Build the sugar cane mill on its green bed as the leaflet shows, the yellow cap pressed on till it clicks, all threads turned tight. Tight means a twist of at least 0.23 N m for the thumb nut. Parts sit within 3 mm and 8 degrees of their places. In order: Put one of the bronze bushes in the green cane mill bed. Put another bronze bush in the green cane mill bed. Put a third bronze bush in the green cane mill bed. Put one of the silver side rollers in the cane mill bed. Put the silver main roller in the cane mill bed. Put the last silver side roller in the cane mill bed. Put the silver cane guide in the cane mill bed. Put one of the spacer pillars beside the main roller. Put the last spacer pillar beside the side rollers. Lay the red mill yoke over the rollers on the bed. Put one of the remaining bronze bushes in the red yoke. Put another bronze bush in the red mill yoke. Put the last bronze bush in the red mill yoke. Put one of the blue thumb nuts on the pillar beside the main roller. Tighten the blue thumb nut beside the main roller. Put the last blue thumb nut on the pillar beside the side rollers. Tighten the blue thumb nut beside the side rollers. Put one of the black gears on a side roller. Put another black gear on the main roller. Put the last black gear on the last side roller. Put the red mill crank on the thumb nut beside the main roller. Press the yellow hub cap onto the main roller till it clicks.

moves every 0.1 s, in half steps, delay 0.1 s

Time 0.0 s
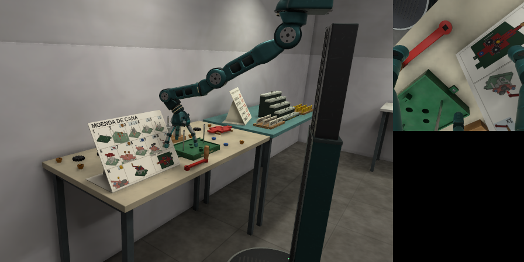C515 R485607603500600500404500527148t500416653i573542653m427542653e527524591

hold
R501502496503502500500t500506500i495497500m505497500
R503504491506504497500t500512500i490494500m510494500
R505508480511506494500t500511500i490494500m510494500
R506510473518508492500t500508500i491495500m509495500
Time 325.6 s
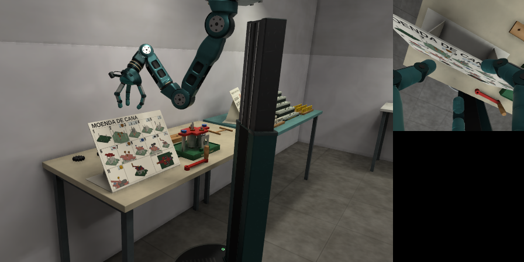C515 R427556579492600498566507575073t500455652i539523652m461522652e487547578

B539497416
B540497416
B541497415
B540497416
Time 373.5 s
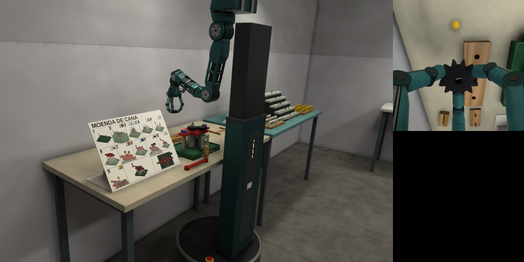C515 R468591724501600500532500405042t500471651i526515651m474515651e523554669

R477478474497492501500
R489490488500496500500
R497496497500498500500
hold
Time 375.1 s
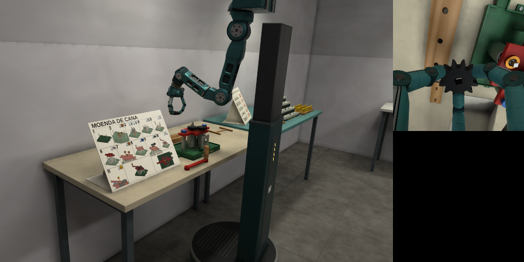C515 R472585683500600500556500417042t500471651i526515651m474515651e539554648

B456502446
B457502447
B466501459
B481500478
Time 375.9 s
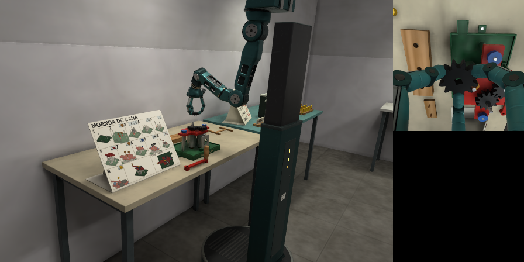C515 R500586689501600500540500408042t500471651i526515651m474515651e559554641

R513492492
hold
hold
hold
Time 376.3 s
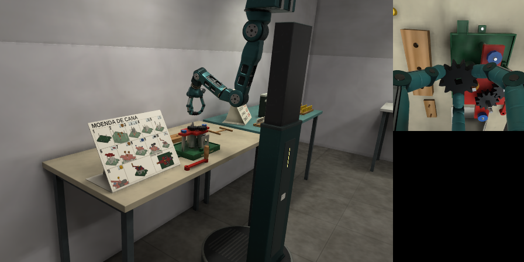C515 R501585688500600500540500408042t500471651i526515651m474515651e559554641

hold
hold
R503496490
R502496480
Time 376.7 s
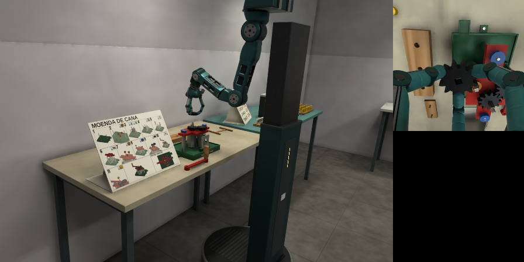C515 R500586689501600500540499408042t500471651i526515651m474515651e559554641

R498498466
R493500454
R493502448
R493502448500502500500
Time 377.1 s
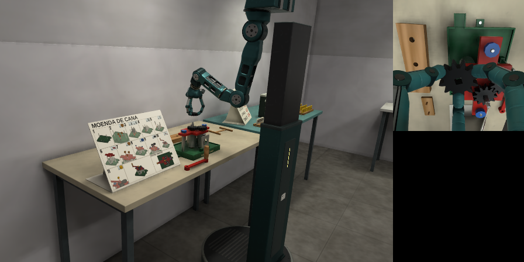C515 R500585682500600500540500408042t500471651i526515651m474515651e561554639

R495506448
R496512453
R498520468
R498524485i466480479m533479479
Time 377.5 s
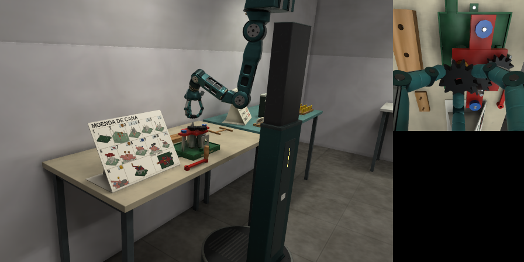C515 R499587671500600500539500408042t500471651i526515651m474515651e563554636

R499516496
hold
hold
hold
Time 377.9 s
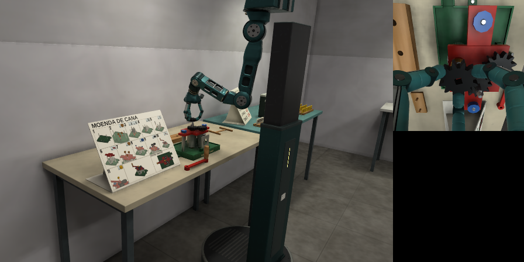C515 R499590669500600500539500408042t500471651i526515651m474515651e565555635

hold
R500512500m533479479
R498526499m533479479
R498536499m533479479
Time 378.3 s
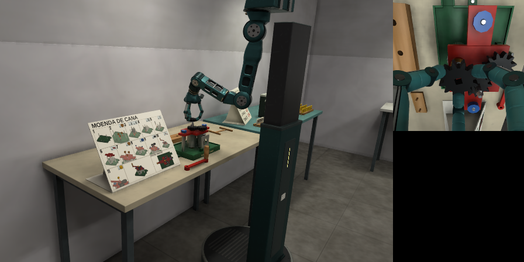C515 R499591669500600500539500408042t500471651i526515651m474515651e565555635

R501536498m533479479
R501530498m533479479
R501520498m533479479
Rm533479479
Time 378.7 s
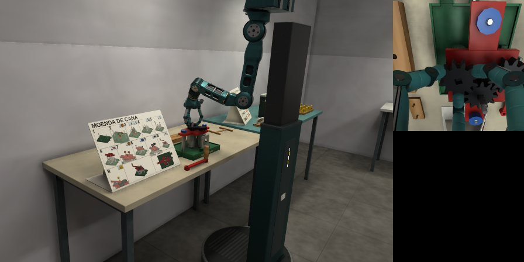C515 R498599669501600500539500408042t500471651i526515651m474515651e567555635

R501502498m533479479
Rm533479479
Rm533479479
Rt500521491i473484486m526484486
Rt500507498i490494497m510494497
R500500500t500499500i500500501m500500501
Rt500499500i501500500m499500500
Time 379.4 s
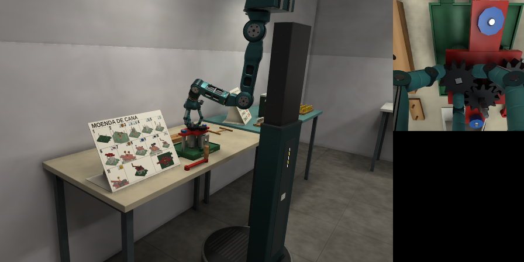C515 R498599669500600500539500408043t500470651i526515651m474515651e567555634

R500500500t500499499i501501499m499501499
R500488500t500499499i501501499m499501499
R499472496500502500500t500498500m498501500
R500454479501506503500i501500500
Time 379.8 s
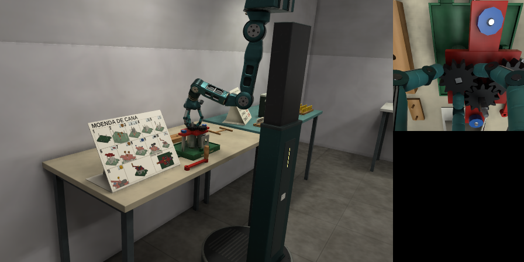C515 R498599669501600500539500408049t500467651i529517651m472516651e567555635

R503446457501512504500t500498501i502501501m498501501
R503448432498522506500t500498501i503502501m498501501
R502454413498528508500t500498501m498501501
R501470402497530510500t500498501
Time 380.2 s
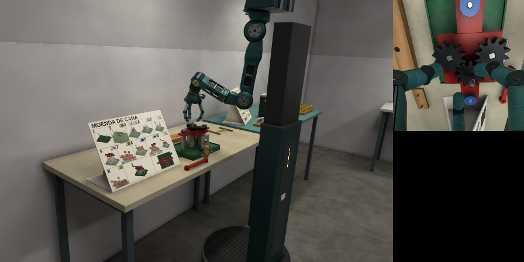C515 R499588661497600500530501405053t500465652i530517652m470517652e566555634

R501490398496532513500m499501500
R501516404493532517500
R499536410490532518500
R497554417489530515500
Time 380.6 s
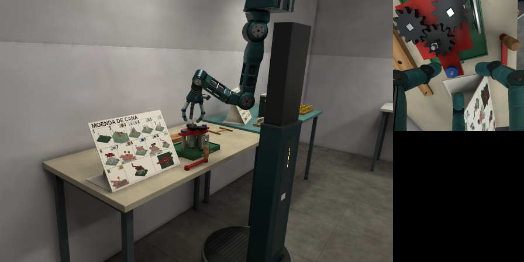C515 R499585642488599500510501401056t500463652i531518652m469518652e567555632

R490566424487530515500
R487570429484532512500
R486566431482532509500
R487560433482532505500
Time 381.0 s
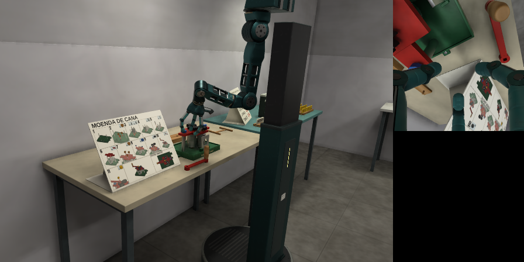C515 R497598623475597496485492401056t500463652i531518652m468518652e568555632

R489554436480532502500
R489546440481532500500
R493540443484532499500
R493534448484534497500
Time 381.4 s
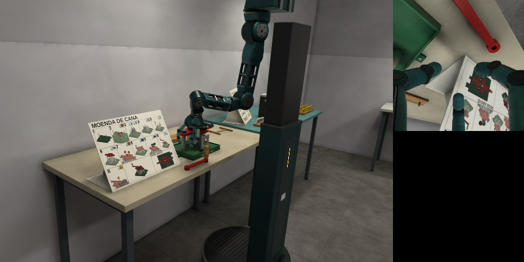C515 R494610609471595490463479410056t500463652i531518652m468518652e563554629

R494530452485534495500
R493524456487534496500
R493520462487534494500
R494516467488534492500
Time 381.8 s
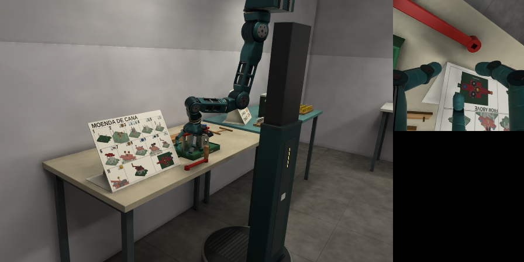C515 R493617598471595488441472424056t500463652i531518652m468518652e557553624

R493512468490534493500
R494510473492534491500
R493508477492534491500
R493504481492534491500
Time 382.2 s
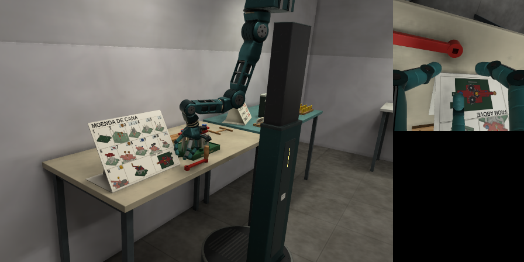C515 R492620592473596488422471444056t500463652i531518652m468518652e551551621

R494504486495534490500
R497504489497534489500
R497504491498534487500
R500504494498534485500
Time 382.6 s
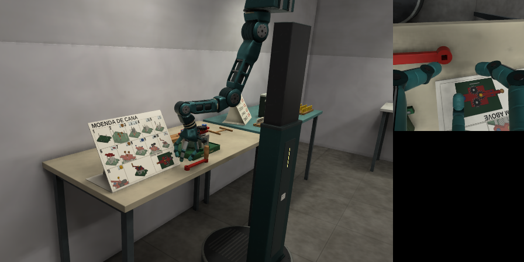C515 R491621588477597492409476467056t500463652i531518652m468518652e545549618

R501506498500532485500
R504506501501532484500
R510506503502532482500
R513506504502532482500
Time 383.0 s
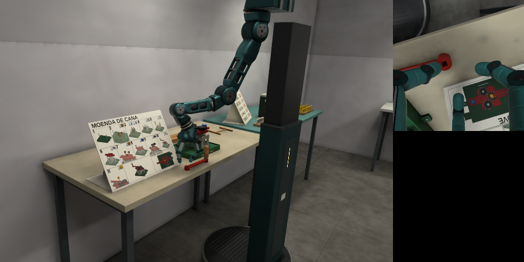C515 R491622588487599496401486490056t500463652i531518652m468518652e539547617

R515510505503532484500
R517520505502526488500
R515530505501518490500
R508536502500510494500
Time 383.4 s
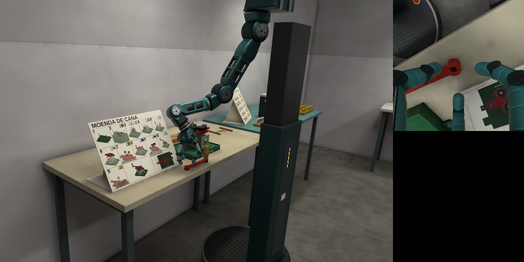C515 R494624588497600500401497511056t500463652i531518652m468518652e535545616

R502536501
R500530500
R500520500499500502500
R500510500
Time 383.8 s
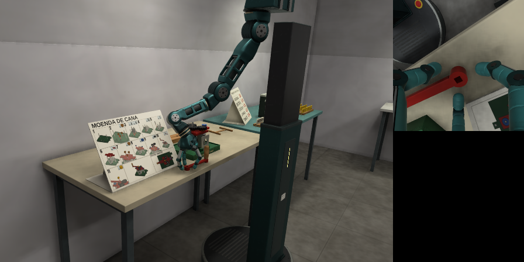C515 R496632589501600500401501517056t500463652i531518652m468518652e531542615

hold
hold
hold
R500500500t500506500i496498500m505497500
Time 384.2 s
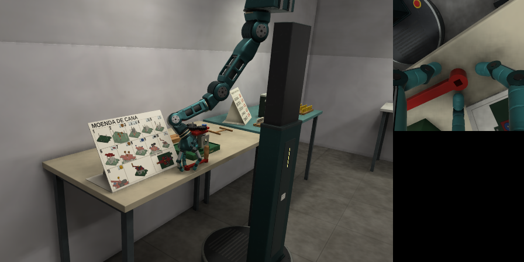C515 R496633589500600500401500517056t500463652i531518652m468518652e530542615

R500500500500498500500t500511500i491495500m509495500
Rt500512500i490494500m510494500
Rt500512500i490494500m510494500
Rt500512500i490494500m510494500
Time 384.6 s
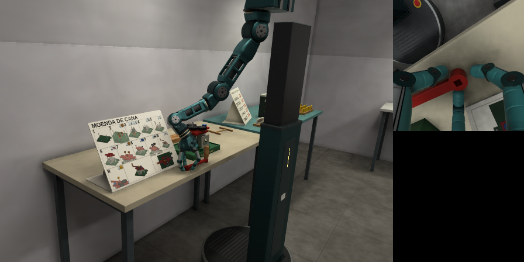C515 R496634589500600500401500516035t500475653i523513652m477513652e530542615

Rt500505498i494496498m506496498
R500500500t500516491i480488488m521488488
Rt500526483i469482476m532481475
Rt500529482i466480473m535480472
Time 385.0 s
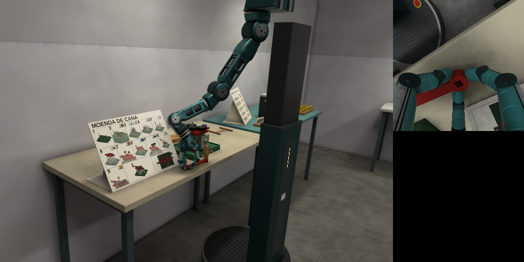C515 R496634589500600500401500516021t500482651i517510651m483510652e530542615

hold
Ri467481474
hold
R500500500
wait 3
R500498500
R500496500
R500494500
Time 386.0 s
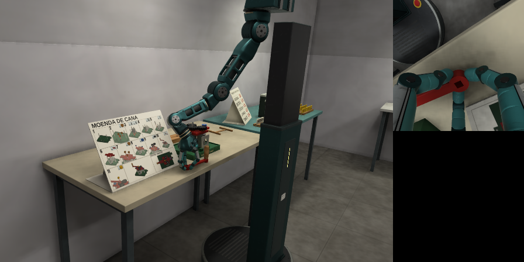C515 R496633589500600500401500516020t500483651i516509651m483510651e530542615

R500490500
R500484500
R502480501
R501476503501502498500
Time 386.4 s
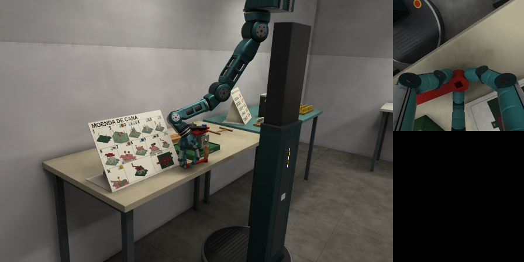C515 R496631589500600500401500516020t500483651i516509650m483510651e532543615

R499474502501506498500
R500472506503512499500t500526485i470483479m532481476
R500472513502516501500t500521489i476486485m527484482
R501474517500522500500t500524487i473484482m530482478
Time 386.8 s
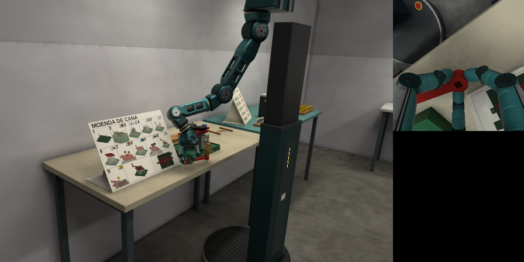C515 R496625590500600500403500522020t500482651i516509650m483510651e535545617

R502476520501528498500t500527484i469482478m533480474
R502478521501534498500t500528482i468481476m534479472
R500478525500538500500m534479472
R502478528502538501500m534479472
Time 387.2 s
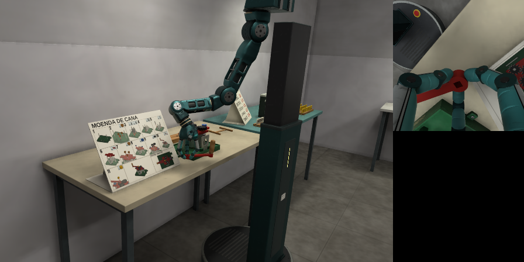C515 R496621594500600500410500543020t500482651i516509650m483510651e540548622

R502478528503538499500m534479472
R502478528501538498500
R502478528501538498500
R504478528501538498500
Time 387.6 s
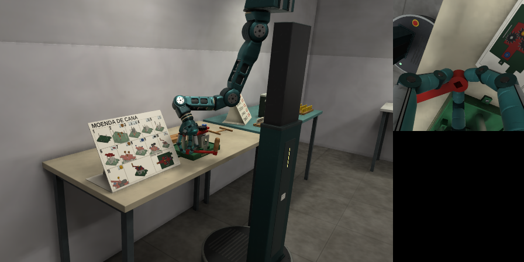C515 R496616599499600500423500564020t500482651i516509650m483510651e546551627

R502478528501538498500i469482477m534479472
R502480528500538500500m534479472
R502480526500534500500m534479472
R503486518501522498500m534479472
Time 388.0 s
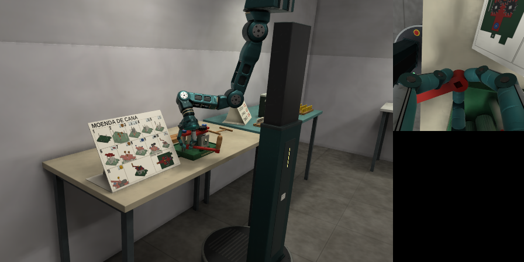C515 R497612606499600500447500585020t500482651i516509650m483510651e552553630

Rm534479471
Rm534479471
R498500499m534479471
R499498502501502498500m534478471
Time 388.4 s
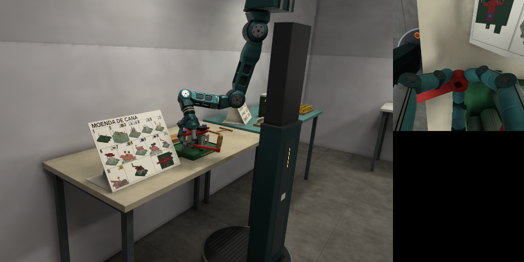C515 R497610608500600500453500588020t500482651i516509650m483510651e554553631

R500490513501516498500m534478471
R501482523501530498500m534478471
R504478528500536500500m534478471
R504478528500538500500m534478471
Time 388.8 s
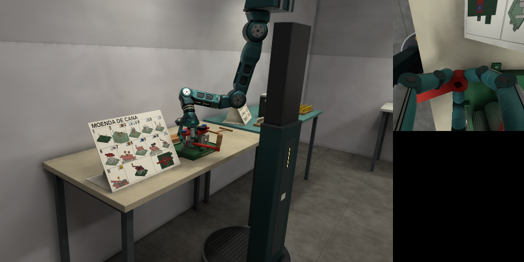C515 R497608611500600500466500594020t500482651i516509650m483510651e556553632

R502478528501538498500m534478471
R502480528501538498500i469482478m534478471
R501480530501538498500m534478471
R503478530501538498500m534478471
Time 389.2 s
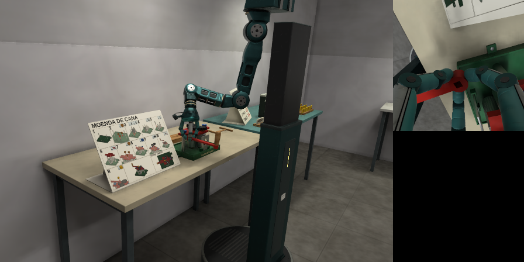C515 R497604617500600501494500600020t500482651i516509650m483510651e561554633

R503478530500538500500m534478471
R504478528500538500500m534478471
R504478528500538500500m534478471
R502478528500538500500m534478471
